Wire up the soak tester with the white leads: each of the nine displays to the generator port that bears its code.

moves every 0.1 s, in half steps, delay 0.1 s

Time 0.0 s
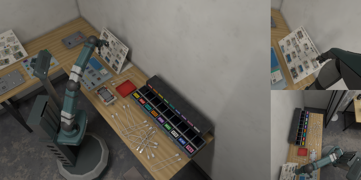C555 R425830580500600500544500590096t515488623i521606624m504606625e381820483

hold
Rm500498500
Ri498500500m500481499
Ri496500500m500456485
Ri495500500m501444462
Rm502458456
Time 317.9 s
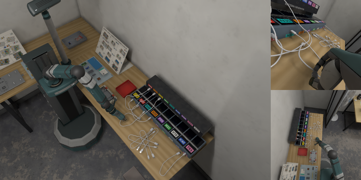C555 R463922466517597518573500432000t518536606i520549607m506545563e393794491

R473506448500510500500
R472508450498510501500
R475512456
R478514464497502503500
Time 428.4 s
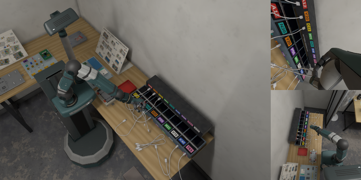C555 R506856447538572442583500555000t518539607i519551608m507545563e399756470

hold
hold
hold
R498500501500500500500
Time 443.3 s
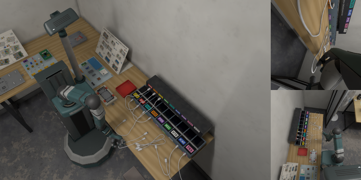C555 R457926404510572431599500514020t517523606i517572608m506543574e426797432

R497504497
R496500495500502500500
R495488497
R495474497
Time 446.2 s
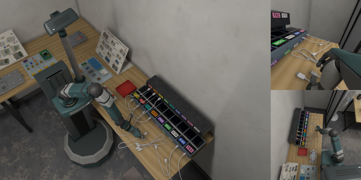C555 R504913429545584530553503415017t517524606i517570607m506543575e430789449

R538550521532524492500
R523544512519516495500
R512536505510510497500
R504524502506504498500
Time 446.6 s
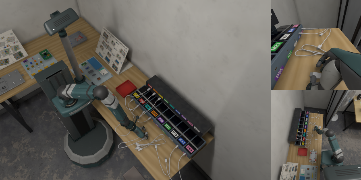C555 R513922434556573540537521409017t517524606i517570607m506543575e437800450

R501512502
R498510501m500501500
hold
R498510504
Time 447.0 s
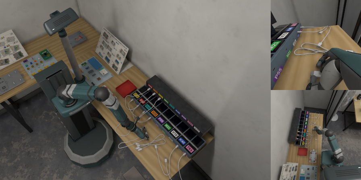C555 R514925434558571540535522409017t517524606i517570607m506542574e438802450

hold
hold
R495508512m501502502
R490508519
R484508528503498500500m501503503
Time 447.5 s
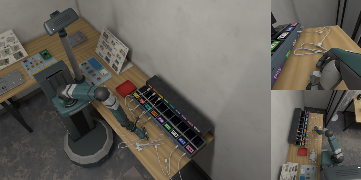C555 R513925434558571540536521409017t517524606i517570607m506543573e438802450

R477510535501496502500
R475508539
R476504537503498500500
R484486528503498500500m500499500
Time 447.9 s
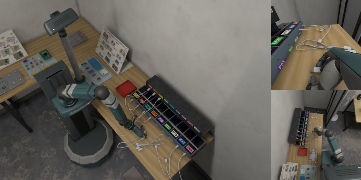C555 R509925439556572541538522410019t517524606i517570607m507545576e438801452

R490474519
R495470509m499498499
R498474504
R501486502
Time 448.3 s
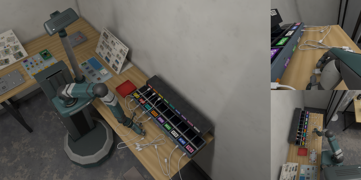C555 R507921442556571542538523411018t517524606i517570607m506544575e436796454

hold
hold
hold
R495496491496500498500t500501500
R488492476493500495500t500502500i500498500m500500499
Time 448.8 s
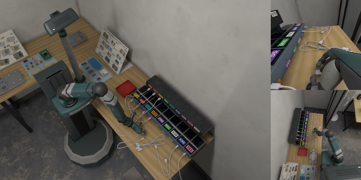C555 R507919443556571542539523411018t517524606i517570607m506543575e436795454

R480488454486500493500
R472490435482500491500t500502500
R469496427480502491500t500499500i500500501
R467506429480502491500t500502499i500497499
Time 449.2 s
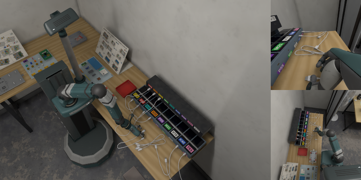C555 R504917434559572536539513409015t517526606i517568607m506543574e434794450

R476512445482502494500t500499500i500499500
R485510463489502496500t500502500i500497499
R493506482t500500501i500501501m500500501
hold
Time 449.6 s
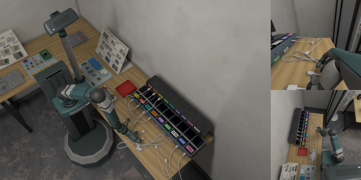C555 R499919423563573527539501408014t517526606i517567607m506543574e433797443

Ri500501500
hold
hold
R504502499t500501499i500498499
R512506498501500502500t500504499i500496499m500500498
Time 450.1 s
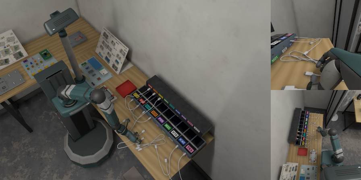C555 R499919422563573526538500408014t517527607i517568608m506543575e433798443

R520512499504500502500t500501500i500499500m501500500
R526516500507502502500t500503499i500498499m500500499
R521520501t500501501i500498501m500500501
R513522500504500502500t500501500i500498500m500501500
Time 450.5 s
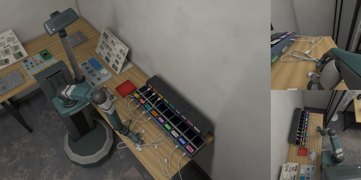C555 R503922422562573528538504407010t517529606i518565607m506543574e434800443

R504522499t501503499i501495499m500500497
R502518499t501500500i500499500m500501500
R499512498500500500500t501503499i501497499m500500499
R499508498t500499501i500502501m500500502
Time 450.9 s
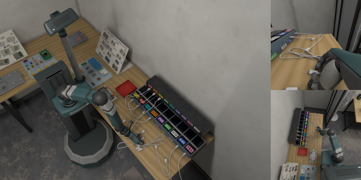C555 R504926422562573529538505407007t518531606i518562607m506544572e436804443

hold
Ri499502501m500500502
hold
hold
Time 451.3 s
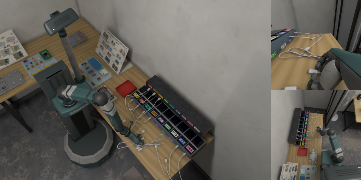C555 R504927421562573529538505407007t518531606i518563608m506543574e436805442

R502502499499500498500
R502502496496498498500
R503502495493498498500
R503502495493496498500
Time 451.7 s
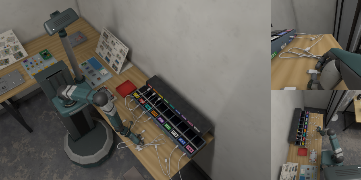C555 R504927421562573528538502408007t518531606i518563607m506543574e436805442

R503502497496498498500
hold
hold
Rt500505500i501496501
hold
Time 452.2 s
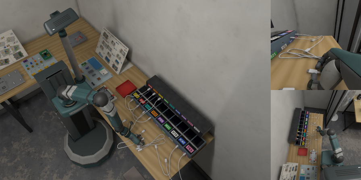C555 R505927420563573527539500408008t518531606i518563607m506543574e436806442

Ri501495500
Ri500494500
Rt500498500i500498499
Rt500502498i501495497m500500498
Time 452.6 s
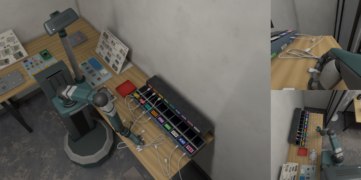C555 R505927420563573527539500408001t518535607i518559609m506543574e436806442

Rt500507496i501492495m500500497
Rm500500497
Rt500504498i501495498m500500497
R500498500t500503499i501496499m500500497
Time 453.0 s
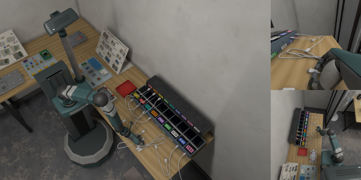C555 R505927420563573527539500408001t518534606i518558607m506544572e436806442

R500494500i501495498m500500497
R500486500m500500497
R500478500m500500497
R500478500m500500497
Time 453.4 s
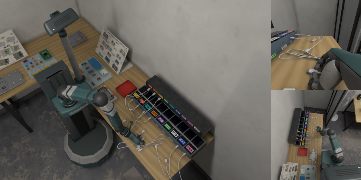C555 R505926420563573527539500408001t518534606i519557608m506544568e436805442

R500486500m500500497
R500492500
hold
hold
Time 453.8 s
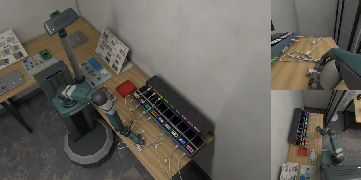C555 R505923420563573527539500408001t518534606i519557608m506544565e435802442

hold
R506494508500498500500t500506497i501494497m500501499
R517486517500496500500t500507497i501493496
R532476533500492497500
R548474549500490497500
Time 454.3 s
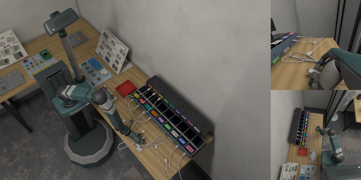C555 R507921423562573528541500409002t518534606i518557608m506545563e435801445

R562480560500486497500
R569488568502486499500
R567498569503486497500t501508496i502492495
R562504566502488496500
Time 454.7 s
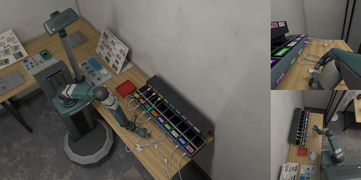C555 R518917433561572533548500413002t517534606i518557608m506545563e437801451

R550510555500490497500
R537510539502492499500i501492496
R525508524m500501499
R514504511500498500500
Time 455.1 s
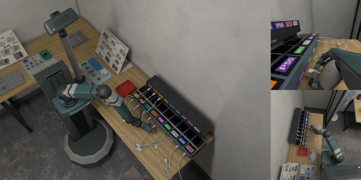C555 R528919445559571539555500416002t518534606i519557608m506545563e441805457

R505504506500498500500t500507497
hold
hold
hold
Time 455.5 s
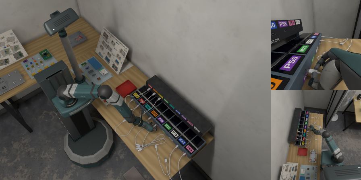C555 R530920447559571539556500417002t518534606i519557608m506546562e442807457

hold
hold
hold
hold
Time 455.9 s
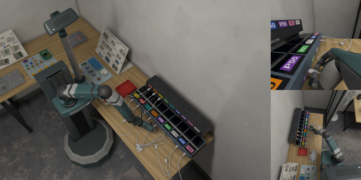C555 R530920447559571539556500417002t518534606i519557608m506546562e442807457

hold
hold
hold
hold
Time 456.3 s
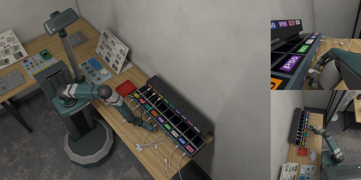C555 R530920447559571539556500417002t518534606i519557608m506546562e442807457

R503498500t501509496i502491495
R506498501500498503500
R507496502498498504500
R506496501498498504500
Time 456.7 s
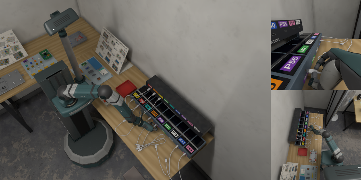C555 R531920447558571539556500417002t518534606i519557608m506546562e442807458

R504498502
R505500503
R504502502
Rt501510495i501490494
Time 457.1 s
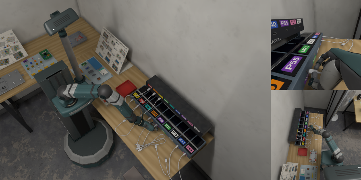C555 R532919447556572540557501418002t518534606i520557608m506546562e442806458

R501498502t502512494i501488493
R501496504t502514493i501487492
R503498503500498500500t502516491i502485490
R504500502t503517490i503483489
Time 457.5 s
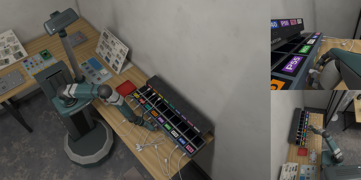C555 R532919447556572540557501418002t517535606i520557608m506546562e442806458

Rt503518489i501482487
R503502500500500500500t504518489
hold
hold
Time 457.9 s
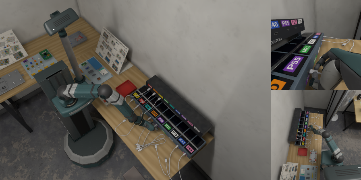C555 R532919448556572540557500418002t516535606i519557609m506546562e442807458

R503498500504502502500
R504498502505504503500
R507498505505504503500
R507498505505502503500
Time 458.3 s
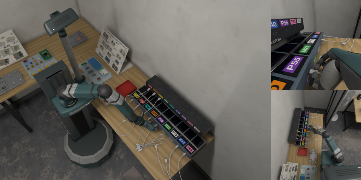C555 R532919448556572541556503417002t516535606i519558609m506546562e442806458

R507496505
hold
R507498502
hold
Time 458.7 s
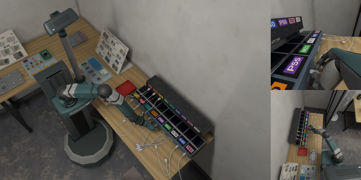C555 R533919448555572542555506417002t516535606i519558609m506546562e442806459

hold
R501500502500500500500
hold
hold
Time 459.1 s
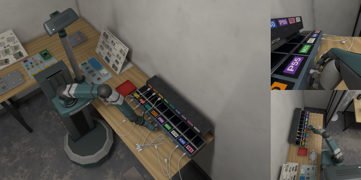C555 R533919448555572542555506417002t516535606i519558609m506546562e442806459

hold
R500500500
hold
hold
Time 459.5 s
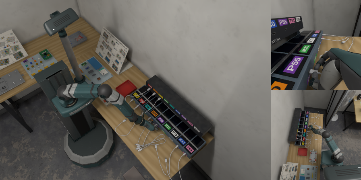C555 R532919448555572542555506417002t516535606i519558609m506546562e442806459

hold
R500500500
hold
hold
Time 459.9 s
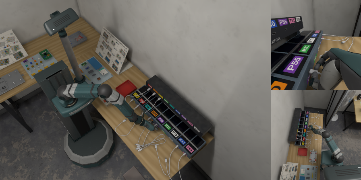C555 R532919448555572542555506417002t517535606i519557609m506546562e442806459

Rt505519489
hold
Rt503511494i502489493
Rt500501500i500499500
Rt500498500i500502500
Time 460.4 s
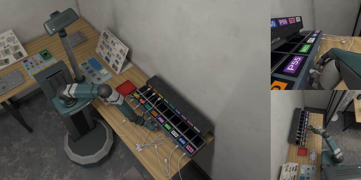C555 R532919448555572542555506417002t517535607i519557609m506546562e442806459

Rt500495501i500504500
Rt500493501i499508499m500499502
Rt500496500m500499506
Ri499503499
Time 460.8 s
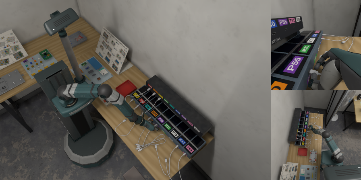C555 R532919448555572542555506417008t517531607i519561609m506545563e442806459

Rm500500506
Rm500500506
R502500499m500499505
R499502496
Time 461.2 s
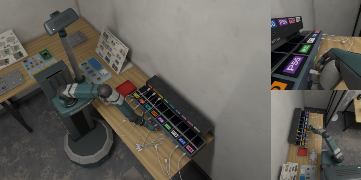C555 R532919448555572542555506417010t517529607i518565608m506544571e442806458

R491506492500502500500
R487508490m500500501
R488508492
R493506495
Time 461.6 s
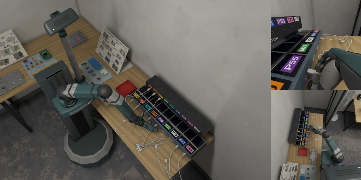C555 R531920447555572541554506416010t517529607i518565608m506543574e442806458

hold
hold
R500500500502500499500
hold
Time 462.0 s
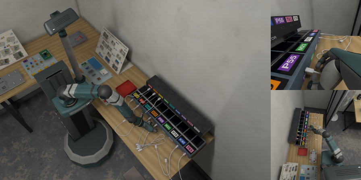C555 R530921446556572541554506416010t517529607i518565608m506543574e442806457

R500500500500500500500
hold
Rt501505500i501495500
R499498498
Ri500495500
Ri500495500
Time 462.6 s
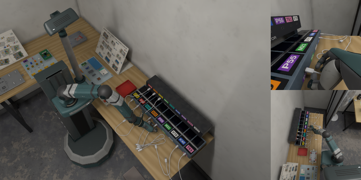C555 R530921446556572541554506416005t518532607i518561608m506543574e442806457

Ri501495500
Rt500499500i501495500
Rt500497500i501495500
Rt500502499i500498499
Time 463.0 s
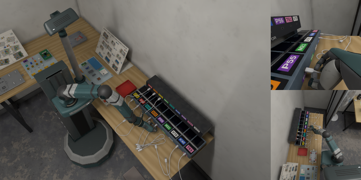C555 R530921446556572541554506416001t518534607i519556608m506543574e442806457

Rt501509495i501493495m500500498
Rt501512494i502492494m500500497
Ri502490493m500500497
Rt501512494i502487493m500500497
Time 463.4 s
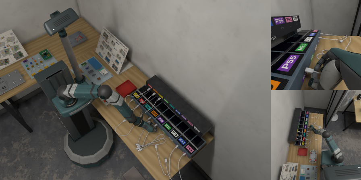C555 R530921446556572541554506416001t518534607i519556608m506544572e442806457

Rt501513493i499486491m500500497
Rt501512494i499488493m500500497
Rt502509495i502490493m500500497
Rm500500497
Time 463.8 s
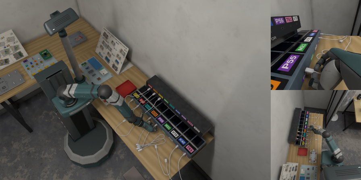C555 R530921446556572541554506416001t517534607i519555609m506544569e442806457

Rt501511494i500489492m500500497
Rt502513493i498488492m500500497
Rt503516491i498486490
R501500502t503517490i499484489m500501498
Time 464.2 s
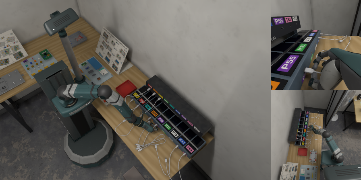C555 R530921446556572541554506416001t517534607i523555608m507544565e442806457

R503498500t503516491i502485490
R507496502t504518489i504484489
R509494505t504520488i504482488
R512494508i504482487
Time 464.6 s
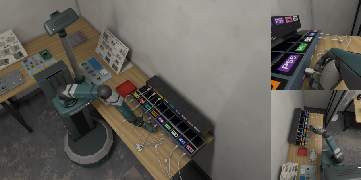C555 R530921446556572541554506416001t516534607i519555608m507545563e442806457

R515494509500498500500
R515496509
R511498507
hold
